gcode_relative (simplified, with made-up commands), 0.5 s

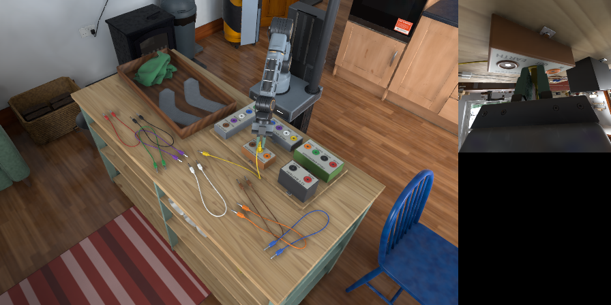R 514 254 84, 44 30 -85, -58 81 -1, 13. Base. Camera 1367 851 1171, -49 -46 -74, -69 72 1

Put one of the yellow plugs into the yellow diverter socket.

G91 G1 X0.7 Y0.5 Z4.3 A-0.3 B0.0 C0.2 S29.9
